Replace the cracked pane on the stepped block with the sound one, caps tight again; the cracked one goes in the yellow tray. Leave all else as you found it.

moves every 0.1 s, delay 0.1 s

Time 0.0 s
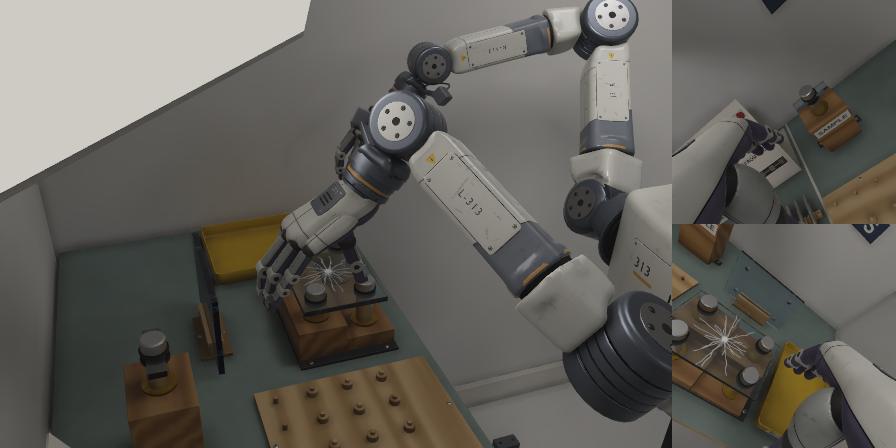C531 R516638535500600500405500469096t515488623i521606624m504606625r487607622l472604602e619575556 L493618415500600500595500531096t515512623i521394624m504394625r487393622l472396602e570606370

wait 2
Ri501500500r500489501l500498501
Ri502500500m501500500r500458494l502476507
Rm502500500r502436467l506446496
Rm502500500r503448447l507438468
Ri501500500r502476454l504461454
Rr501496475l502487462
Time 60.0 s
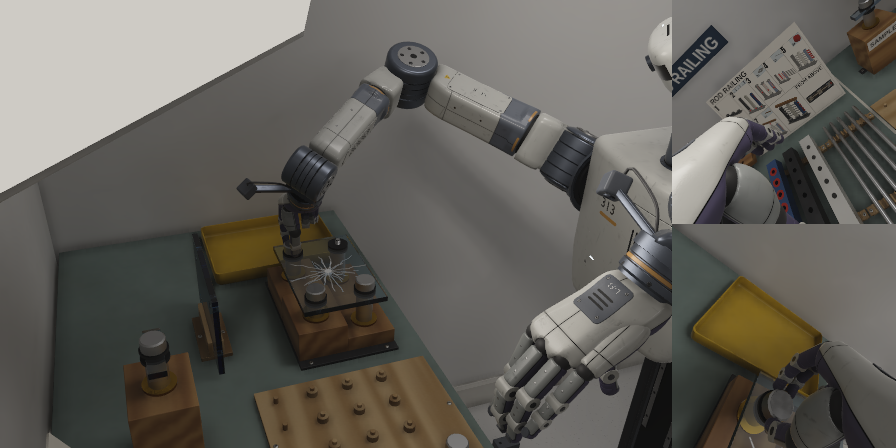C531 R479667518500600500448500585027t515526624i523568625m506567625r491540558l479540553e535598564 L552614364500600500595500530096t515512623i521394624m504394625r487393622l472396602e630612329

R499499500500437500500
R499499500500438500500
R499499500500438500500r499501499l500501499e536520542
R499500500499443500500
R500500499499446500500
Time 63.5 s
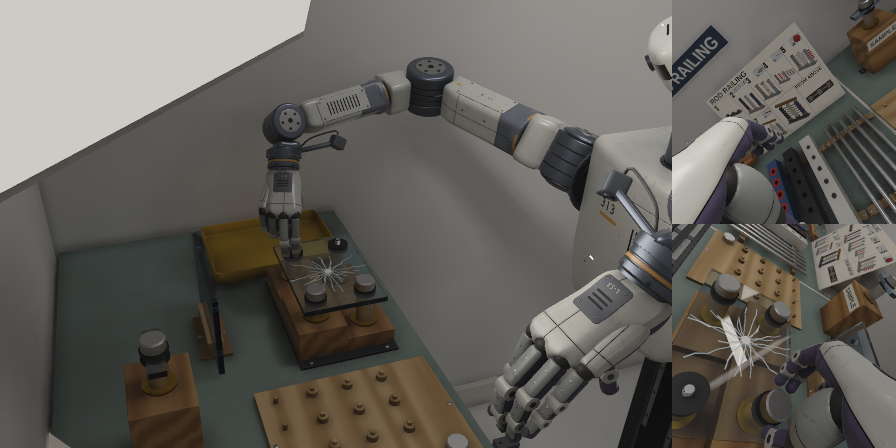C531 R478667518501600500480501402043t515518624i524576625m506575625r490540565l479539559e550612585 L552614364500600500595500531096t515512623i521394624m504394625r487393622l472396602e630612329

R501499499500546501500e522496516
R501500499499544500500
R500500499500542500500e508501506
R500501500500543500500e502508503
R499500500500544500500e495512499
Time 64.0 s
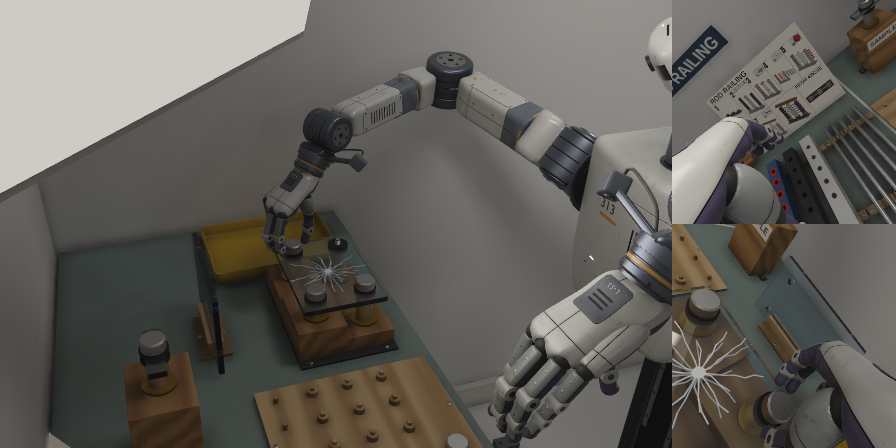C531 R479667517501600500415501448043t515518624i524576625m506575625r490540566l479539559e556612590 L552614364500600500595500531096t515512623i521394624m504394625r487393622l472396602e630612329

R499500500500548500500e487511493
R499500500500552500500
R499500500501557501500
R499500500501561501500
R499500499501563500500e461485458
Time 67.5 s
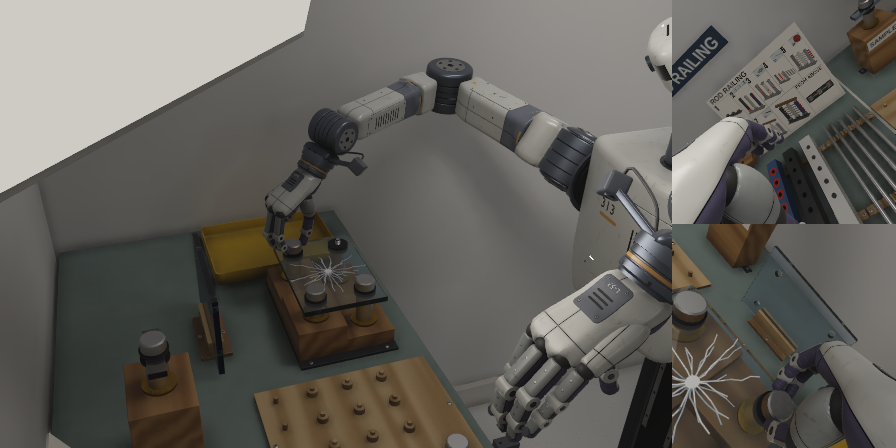C531 R479667518500600501434501425027t515526624i524567625m507568625r490543556l478542551e555615589 L552614364500600500595500531096t515512623i521394624m504394625r487393622l472396602e630612329

R499500499500451500500e479514486
R500500499500446500500
R500500499500441499500
R500500499500439499500
R500500499500437499500
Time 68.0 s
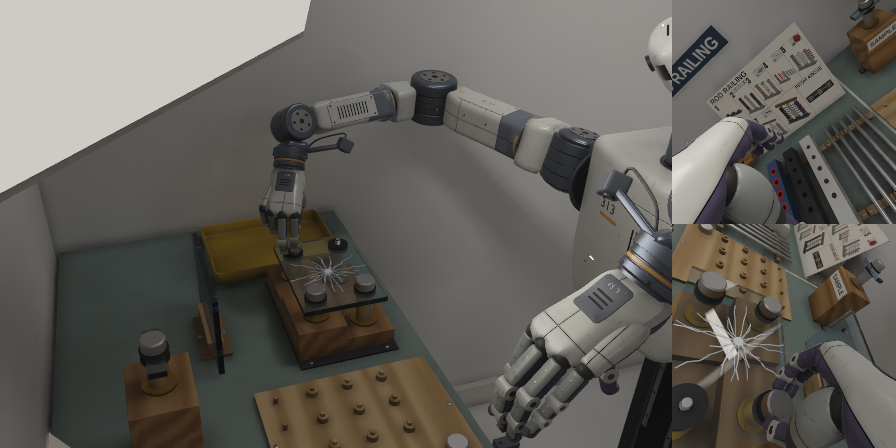C531 R478667518500600501506501400027t516526624i524568625m507568625r490543556l478542551e542619579 L552614364500600500595500531096t515512623i521394624m504394625r487393622l472396602e630612329

R500500499500436499500e460497448
R500500499501436499500
R500499499501436499500e470493446
R501500499501439499500e475487450
R501500499502445499500e483474456
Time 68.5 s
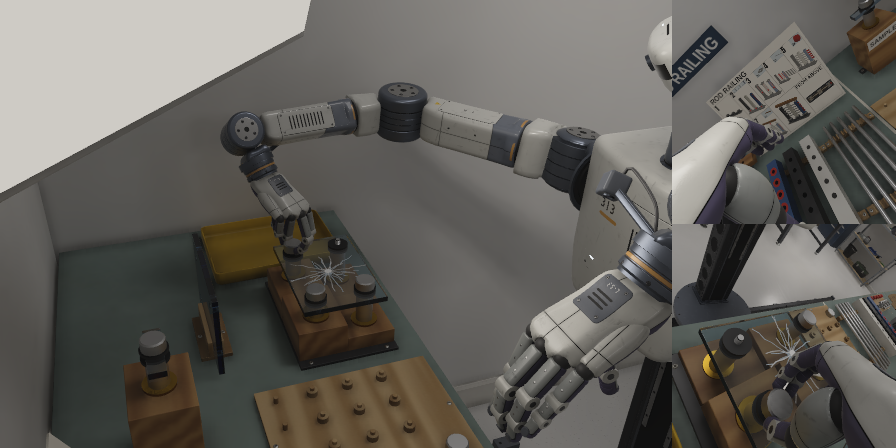C531 R478667518499600499593500463027t516526624i524568625m507568625r490543556l478542551e527617555 L552614364500600500595500531096t515512623i521394624m504394625r487393622l472396602e630612329

R501499499502451499500t499515496m499493498e491467463
R501499500502463500500t500507498i499496499m500497499e494472473
R500499500501478499500t500499500i500501500m500501500
R500500500501505499500t500498500i500502500m500503500
R500500500501534500500t499496500i500504500m500504500e503503513
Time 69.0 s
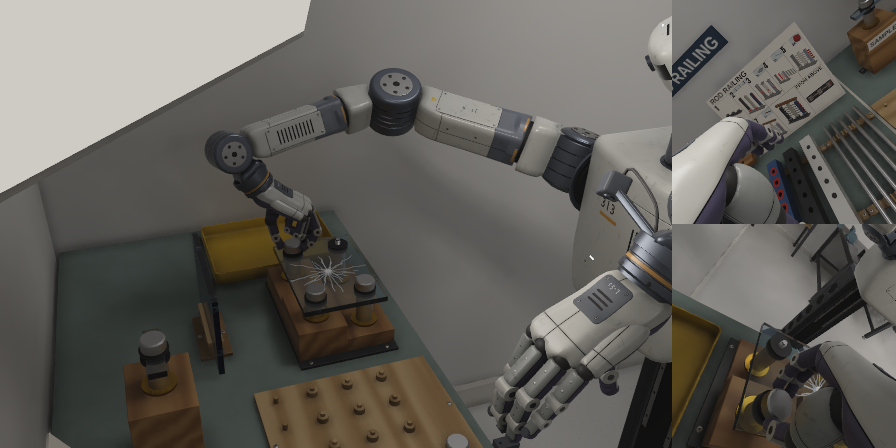C531 R478667517500600499599500512029t517525624i524570625m507569625r490543556l478542551e524607545 L552614364500600500595500531096t515512623i521394624m504394625r487393622l472396602e630612329

R500500501501555500500t499493500i500506500m500506500r500498502l500499502
R501500502501562500500i500506500r500499504l500499503
R501500501500563499500t499496500i500503500r500498507l501497504
R501499500500563500500r500499506l501499505e530509556
R501499500500563500500r500500504l500500503
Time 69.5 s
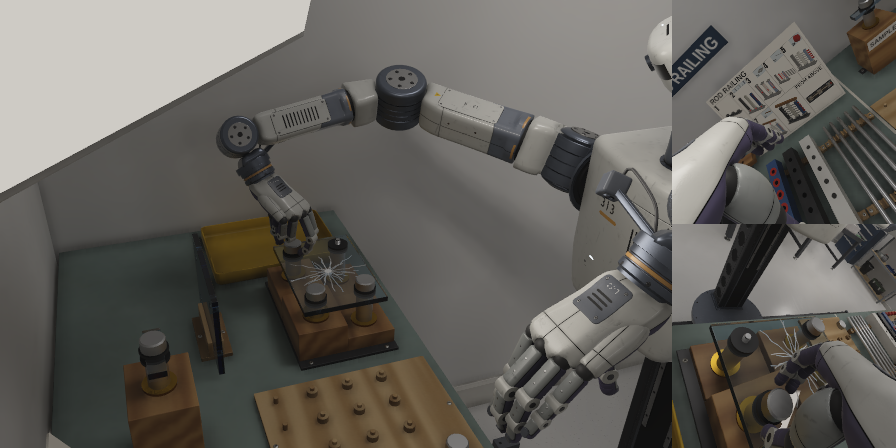C531 R478667518500600500572500431043t515518624i524576625m507575625r490541561l479540555e533610564 L552614364500600500595500531096t515512623i521394624m504394625r487393622l472396602e630612329

R501499501500564500500r500500502l500500503
R501499501499562501500r500500502e541501547
R501499500499560501500l501499502
R501500499499556501500r500500502
R501500498499550500500r500499501l500500501
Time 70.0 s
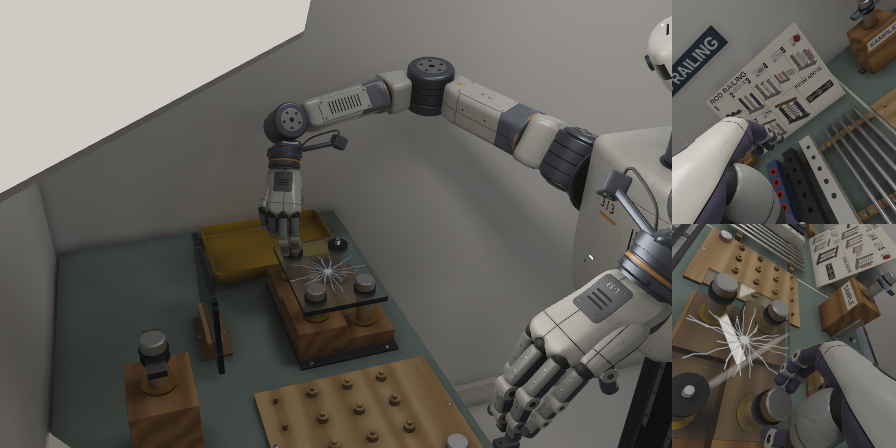C531 R478666518500600501469501405043t515518624i524576625m507575625r490541565l479539559e551612585 L552614364500600500595500531096t515512623i521394624m504394625r487393622l472396602e630612329

R501500499500545501500e520495514
R500500499500544500500
R500500499500543500500e507504506
R500500499500543500500
R500501501500544500500e495513499
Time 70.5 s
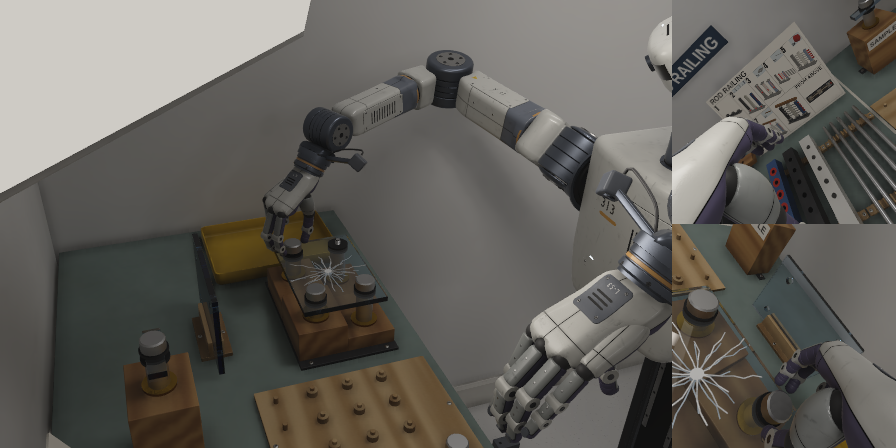C531 R479666517501600500418501443043t515518624i524576625m507575625r490540566l478539559e556612590 L552614364500600500595500531096t515512623i521394624m504394625r487393622l472396602e630612329

R499499500500548501500e487510492
R500500500500553500500
R499499499500557500500
R499500500501561500500
R499500500501563500500e461483457
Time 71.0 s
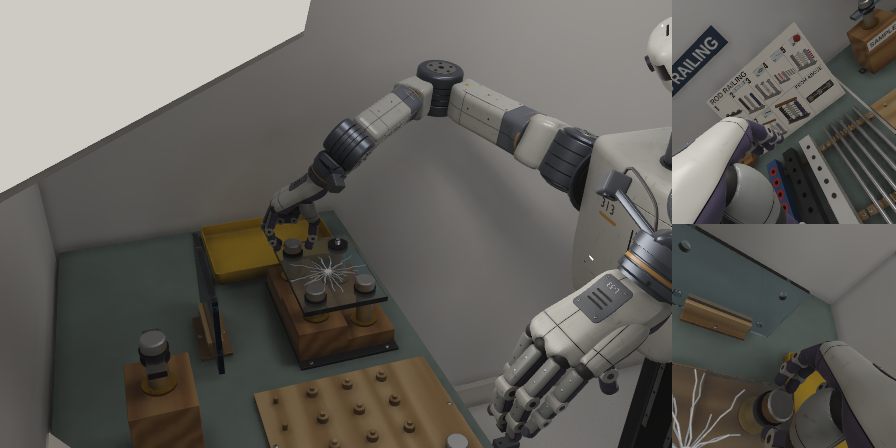C531 R479666518501600499403501524043t515518624i524576625m507575625r490540566l478539559e546612581 L552614364500600500595500531096t515512623i521394624m504394625r487393622l472396602e630612329

R499500500501563500500e462482452
R499500500501564500500
R500500500501564499500e470486450
R501501500501563499500e476481450
R500499500501564499500t500507500i500493500m500493500e482477452
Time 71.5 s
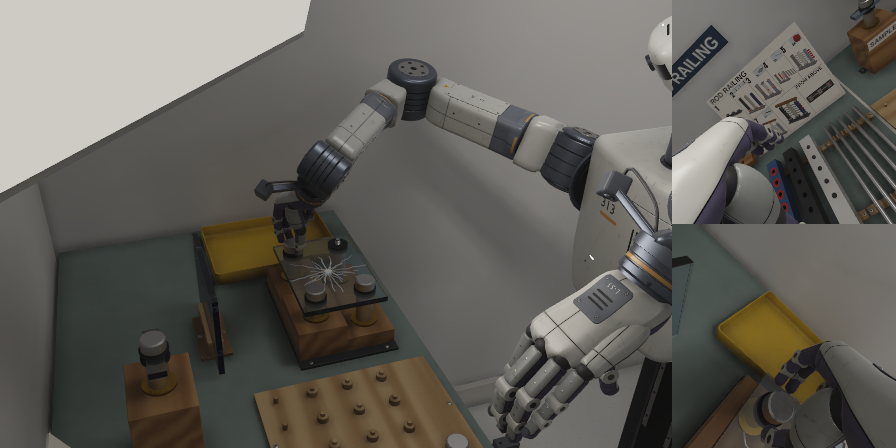C531 R478667518500600499471501596043t515518624i524576625m507575625r490540566l478539559e531605559 L552614364500600500595500531096t515512623i521394624m504394625r487393622l472396602e630612329

R500499500501564499500t500502500i499499500m500499500e485486457
R500498500500558500500t500508499i499497500m500497499r500501499l500500499e489493467
R500500500500537500500t500504500i500496500m500495500r500501500l501500500
R500499500500516500500i500496500m500496500
Rt500502501i500496501m500496501r500500501
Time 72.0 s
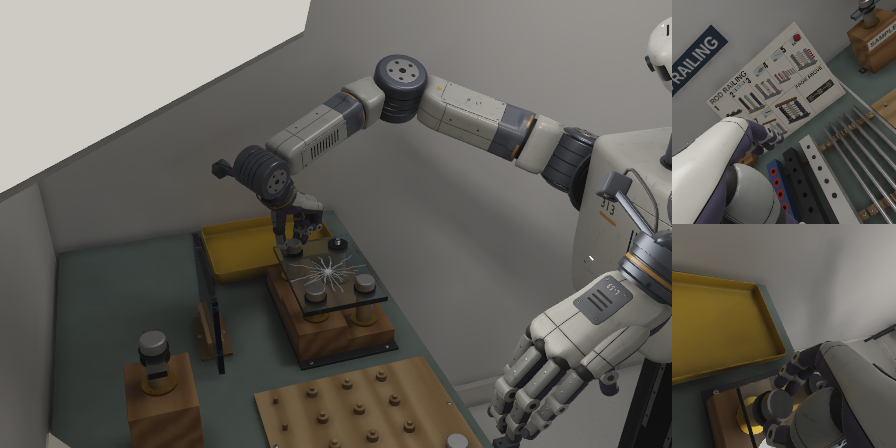C531 R478667517500600500553500585031t515524624i524570625m507570625r490541565l479539559e526601545 L552614364500600500595500531096t515512623i521394624m504394625r487393622l472396602e630612329

R500500500t500498500i500496500m500501500
Rt500502500i500499500m500499500
R499501500500485500500t501509498i500497499m500496499r500500498l500500499
R499500500500463500500t501515497i499494498m499493498r500500497l500500497
R500500500500445500500t501511497i499494498e513486523
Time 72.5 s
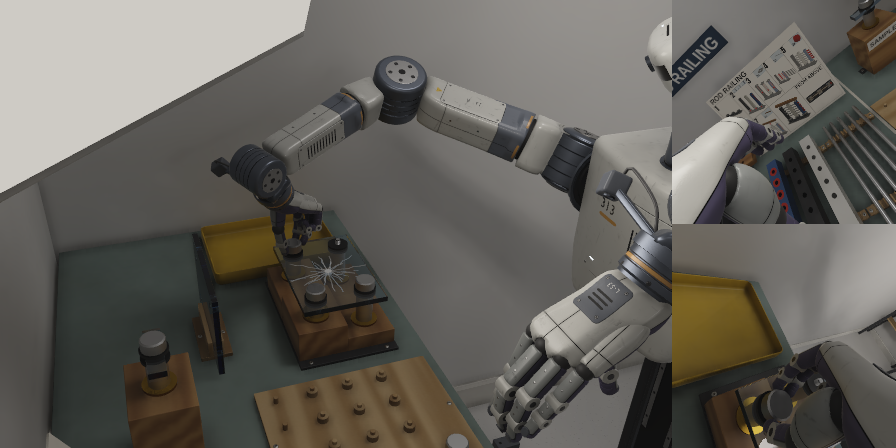C531 R478667517500600500544500590028t515526624i524569626m507569625r490541565l479539559e527600547 L552614364500600500595500531096t515512623i521394624m504394625r487393622l472396602e630612329

R500499501500438500500t500511497i499493498m500493498r500500497
R500499501500437500500t500512497m500493498r500500497l501501498
R500499500500437500500t500514497i499493499m500493498l501501498
R500500500499438500500t500517496i499493499m500493498r500500497l501501498
R500500500499438500500i499492498m500492497l500500498e531522554
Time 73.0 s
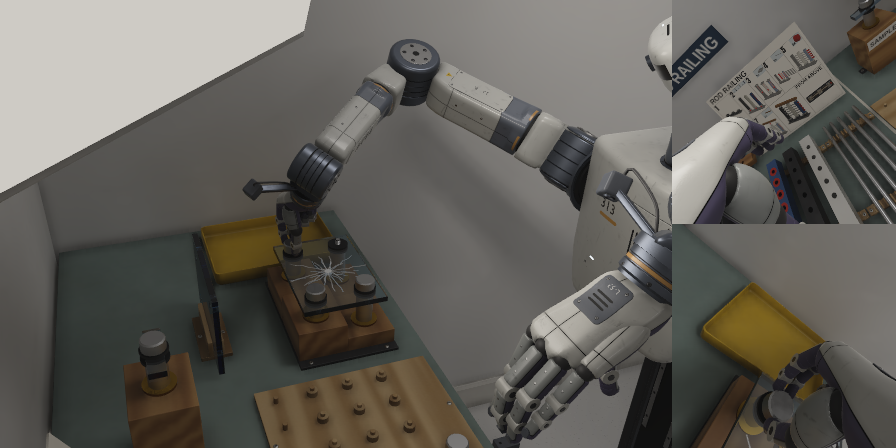C531 R478667517500600500447500585027t515526624i523567625m506568625r491540561l479540555e537598566 L552614364500600500595500531096t515512623i521394624m504394625r487393622l472396602e630612329

R500499500500438500500r499500497l500500498
R500500500500437500500l500500498
R500499500500439500500
R500499500499443500500t501518495r500501498l500501499
R500499500499447501500
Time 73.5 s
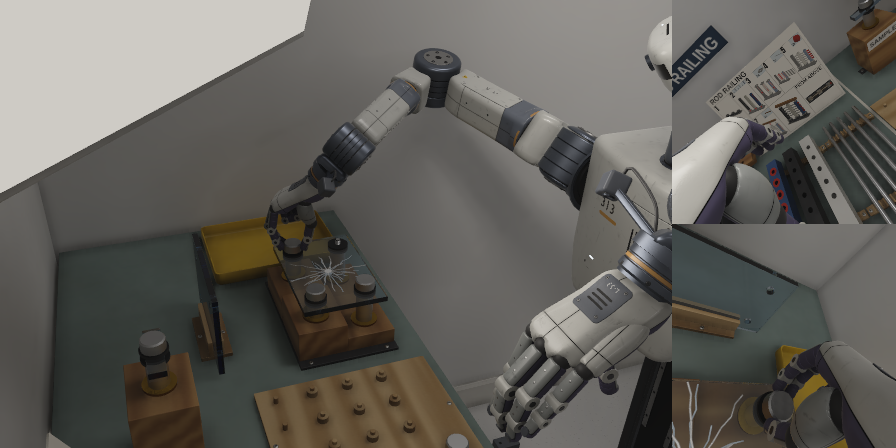C531 R478666517501600501400501491026t515526624i523567625m506567625r490540558l479540552e552610586 L552614364500600500595500531096t515512623i521394624m504394625r487393622l472396602e630612329

R500499500499451501500
R499499500500454500500t500517495r500502499l500501499
R499499500500455500500
R499499500500455500500
R499499500499455500500e487510492
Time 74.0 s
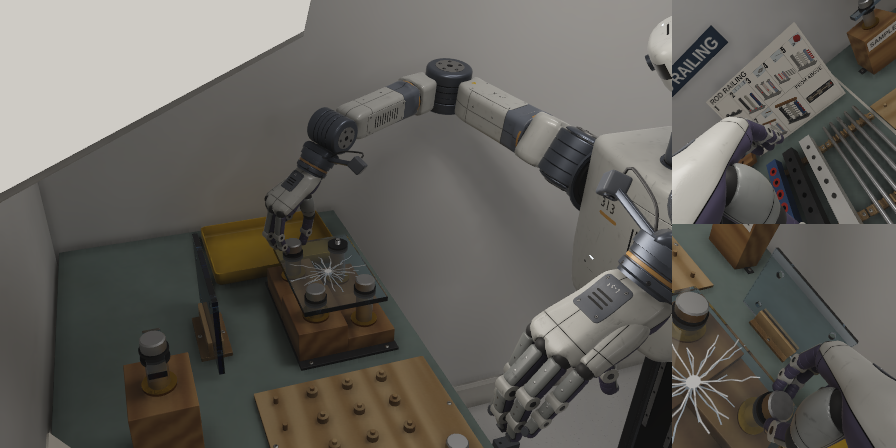C531 R479666518500600501430501429027t515525624i523567625m506567625r490543556l478542551e555615589 L552614364500600500595500531096t515512623i521394624m504394625r487393622l472396602e630612329

R499500500500451500500
R499500500500446500500
R499499500500441500500
R499500499500438499500
R499500499500437499500
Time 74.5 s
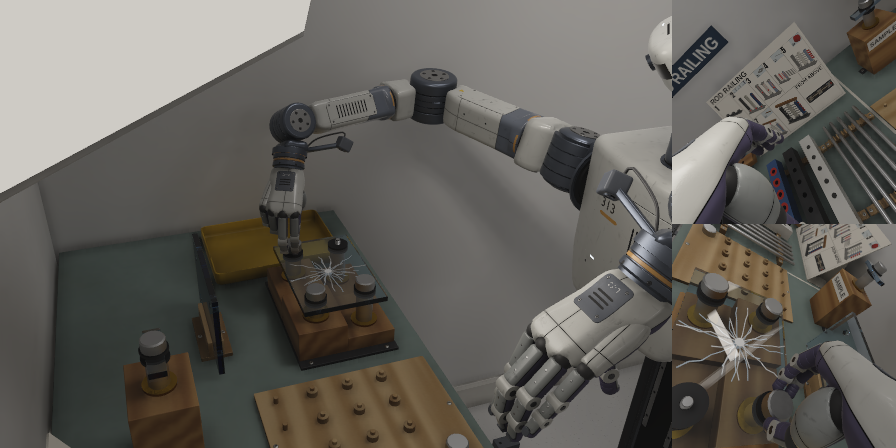C531 R478666518499600500518500402026t516526624i524567625m506568625r490543556l478542551e542618578 L552614364500600500595500531096t515512623i521394624m504394625r487393622l472396602e630612329

R499500499500436499500e460498447
R500499499501436499500
R500499499501436500500t498516495e470493447
R500500498501440499500e476487450
R500499499502446499500e485474457
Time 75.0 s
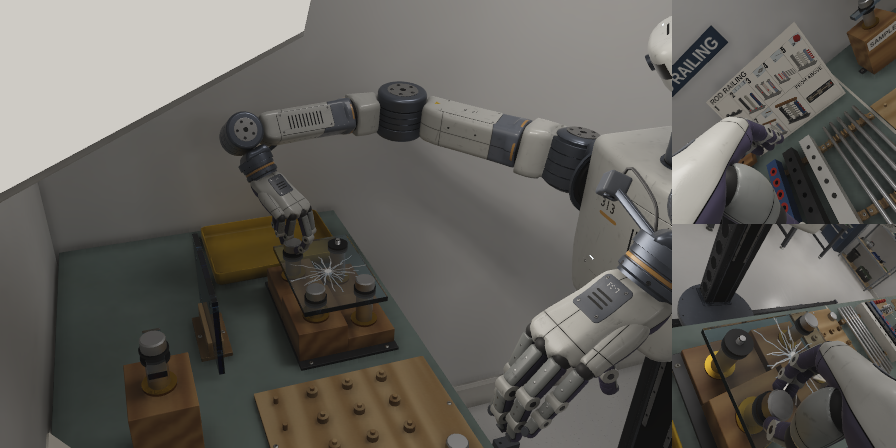C531 R478666518499600498594500465026t516526624i524567625m506568625r490543556l478542551e527616555 L552614364500600500595500531096t515512623i521394624m504394625r487393622l472396602e630612329

R500499499502452500500t497515496i499493498m500493498e490467463
R500499499502464500500t499507498i500497499m500497499
R500499499502481499500t500499500i500501500m500501500e498487485
R500499500501509499500t500497500i500502500m500502500
R500499500501537500500t500496500i500504500m500504500e504501514
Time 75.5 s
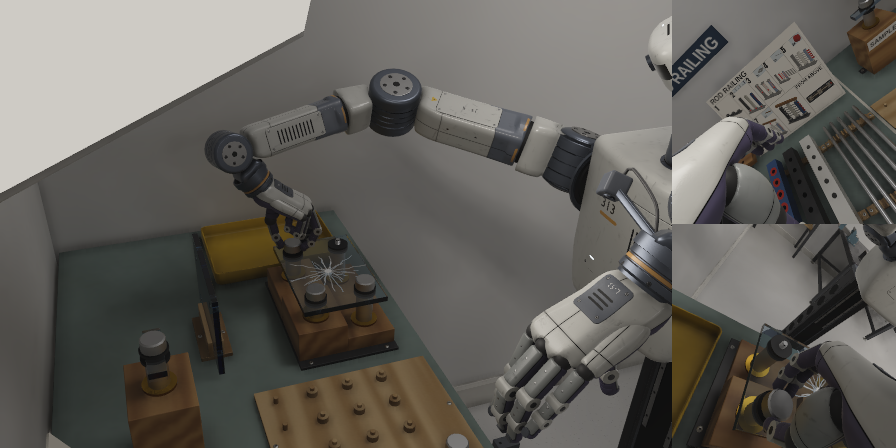C531 R478666517500600499600500508030t517524624i524570625m506569625r490543556l478542551e525607545 L552614364500600500595500531096t515512623i521394624m504394625r487393622l472396602e630612329

R501500501501556500500t499493500i500506500m500507500r500498502l500499501
R501500501501561500500t499495500i500506500m500506500r500498506l501498505
R501500501500563500500i500503500m500503500r500500505l500499504
R501500501500564500500r500499503l501498504e532510558
R501499501500563500500r500500502l501498503
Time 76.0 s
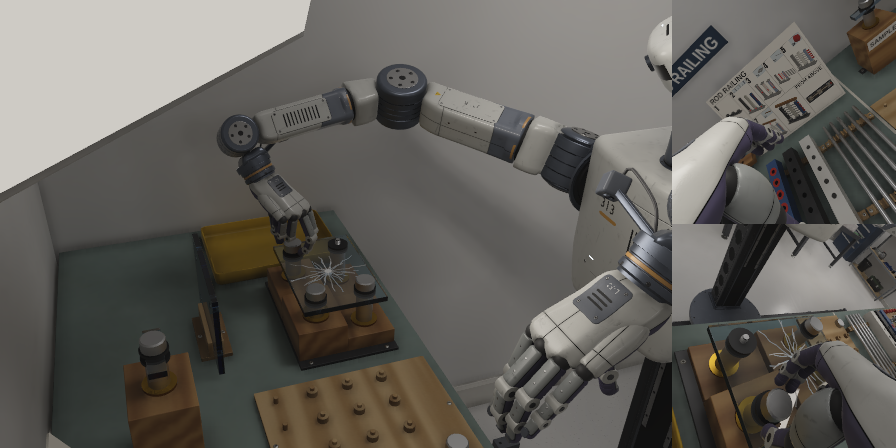C531 R478666517500600501562501422042t515519624i524576625m506576625r490541561l478540555e533610565 L552614364500600500595500531096t515512623i521394624m504394625r487393622l472396602e630612329

R501499501500563500500r500500502l501499503
R500499500499562500500r500500502e542499546
R501500500499560501500r500500502
R501500499500556501500r500500502l500500502
R501500499500549501500r500500502
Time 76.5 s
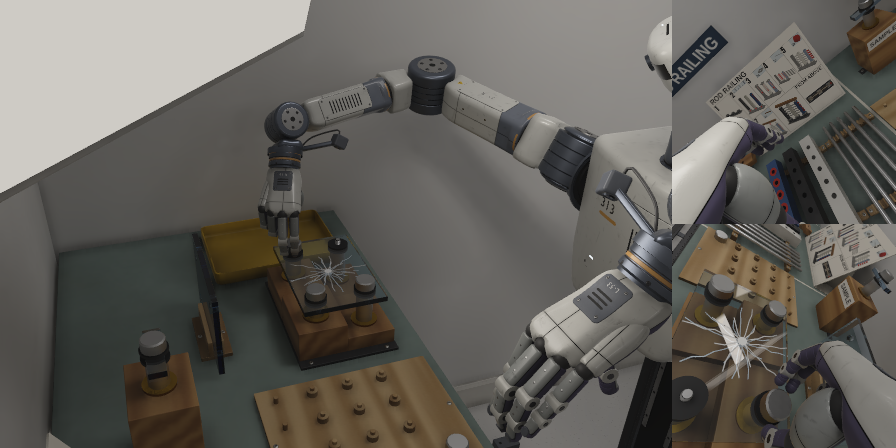C531 R478666518501600501468501405042t515518624i524576625m506576625r490541564l479539558e551611585 L552614364500600500595500531096t515512623i521394624m504394625r487393622l472396602e630612329

R500500499500545501500
R500501499500543500500r500499501
R501500499500542500500e506504505
R501500500500542500500
R500500501500545500500e494509497
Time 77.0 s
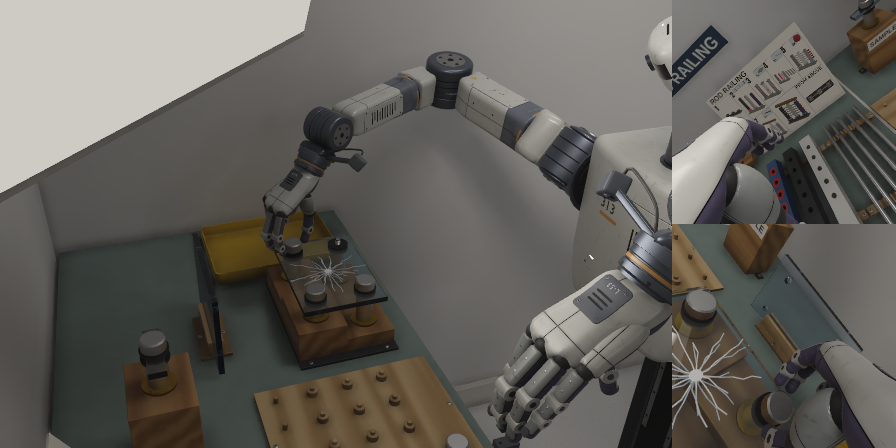C531 R479666517500600501417501444042t515518624i524576625m506576625r490540566l479539560e556612590 L552614364500600500595500531096t515512623i521394624m504394625r487393622l472396602e630612329

R499500500500549501500e486508491
R499500499500553501500
R499500499500557500500
R499500499500562500500
R499500500501563500500e461484457
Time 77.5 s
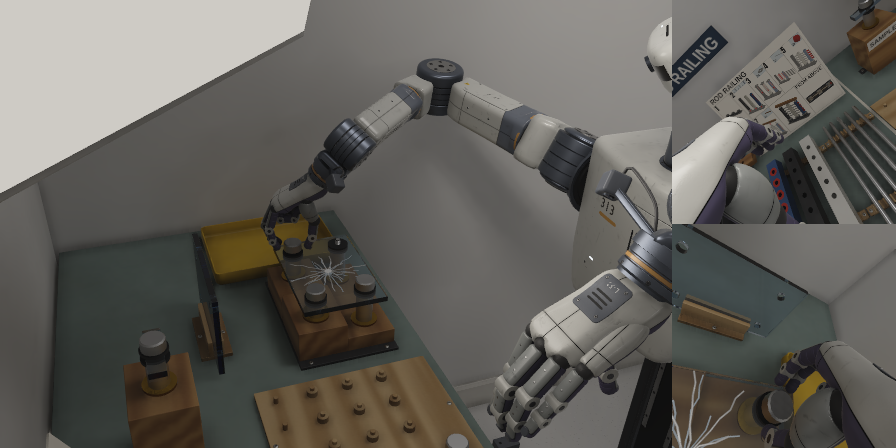C531 R478666518500600499406501535042t515518624i524576625m506576625r490540566l479539560e545611581 L552614364500600500595500531096t515512623i521394624m504394625r487393622l472396602e629612329

R499500500501564500500e462484452
R500500501501563499500
R501501500501564499500e470486449
R501501500501563499500e477481451
R500499500501563499500t500507500i500492500m500492500e482480453
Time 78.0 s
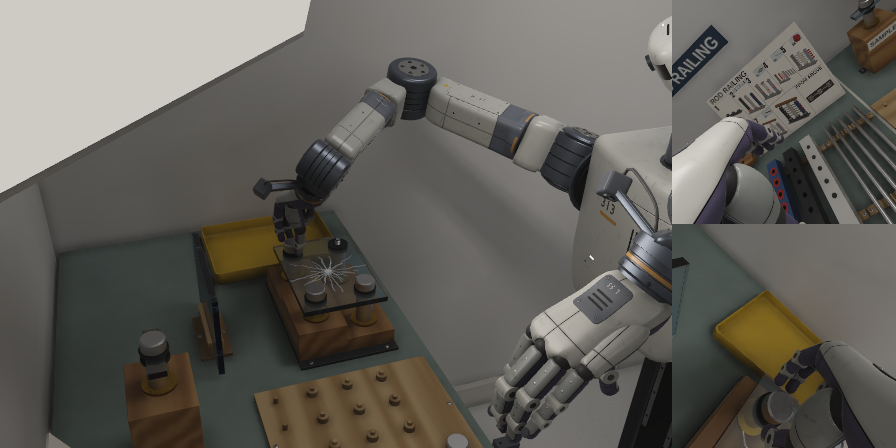C531 R478667518500600500483500599042t515518624i524576625m506576625r490540566l479539560e531604558 L552614364500600500595500531096t515512623i521394624m504394625r487393622l472396602e630612329

R500498500500564499500t500502500i500499500m500499500e485487458
R500499500500557500500t500500501i500499500m500499500
R500500500500535500500t500503500i500495500m500495500
R500501500500514500500i500495500m500495500
Rt500505500i500495500m500495500
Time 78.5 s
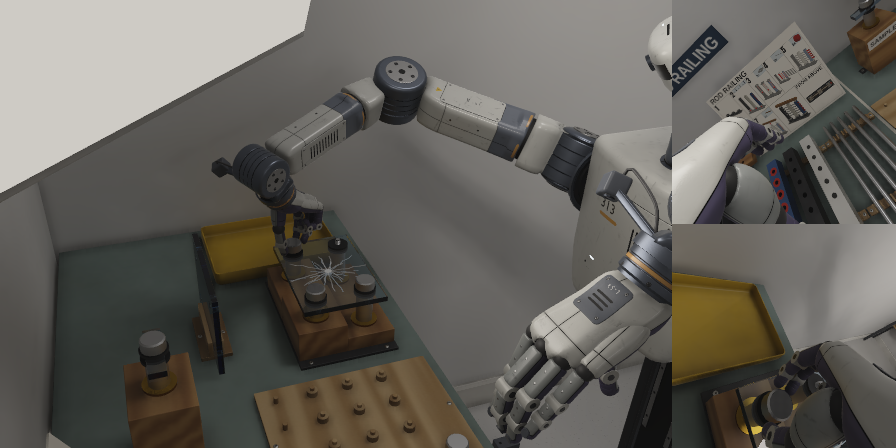C531 R478666518500600500554500584033t515522624i524570625m506570625r490540566l479539560e526603546 L552614364500600500595500531096t515512623i521394624m504394625r487393622l472396602e630612329

Rt500504500i500496500m500500499
Ri499498499m500497499
Rt500509498i499495499m500494498r500501498l500501498
R500500500500493500500t500511497i499494498m500493498r500500497l501500497
R500500500500472500500t500511497i499492498m500492498e506490508
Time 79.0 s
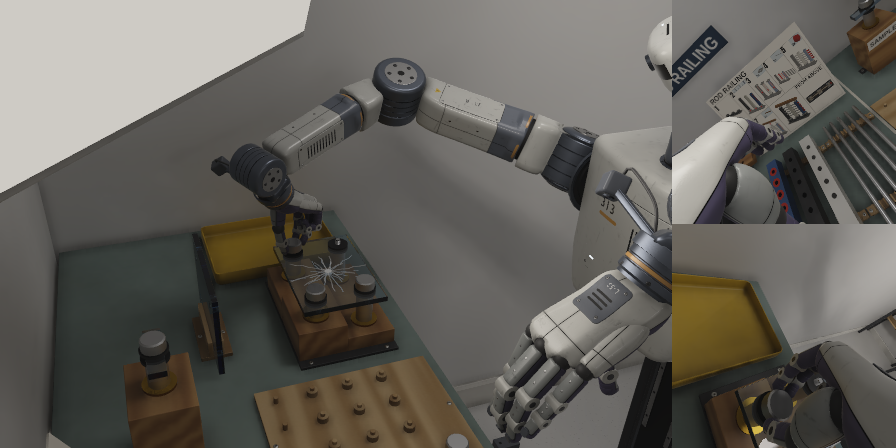C531 R478666518500600500552500585027t516526624i524568625m506568625r490541564l479539558e526602546 L552614364500600500595500531096t515512623i521394624m504394625r487393622l472396602e630612329

R500499500500451500500t500511497r500500497l501500497
R500499500500440500500t500512497r500500497
R500499500500437500500t501514497i499492499m500492498l500500498e519490535
R499499500500437500500t501516496i499491498m499491497r500500497l500500498
R500499500500437500500l500500498
